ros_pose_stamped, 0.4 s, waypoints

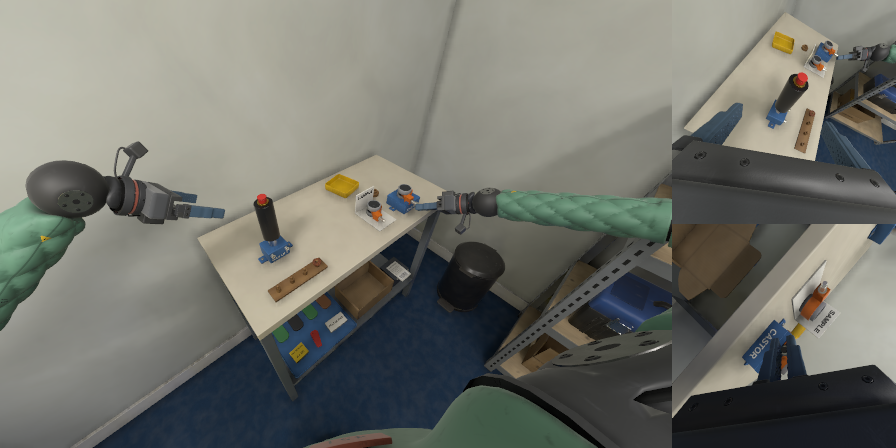R 685 -526 849, 64 63 -44, -29 73 62, 9. L 643 113 1061, 36 -70 -62, -82 -56 14, 110. Base. Camera 137 -29 1421, 68 -23 -69, -32 -95 0
right_pose: {position: {x: 0.6854, y: -0.5255, z: 0.8495}, orientation: {x: -0.007, y: 0.849, z: 0.366, w: 0.382}}
right_gripper: {position: 0.0092}
left_pose: {position: {x: 0.6428, y: 0.1131, z: 1.0611}, orientation: {x: 0.809, y: -0.395, z: 0.351, w: 0.258}}
left_gripper: {position: 0.1100}
base: {forward: 0.0000, left: 0.0000, turn_left: 0.000}

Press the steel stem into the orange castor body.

right_pose: {position: {x: 0.6939, y: -0.5227, z: 0.8499}, orientation: {x: -0.007, y: 0.848, z: 0.366, w: 0.382}}
right_gripper: {position: 0.0003}
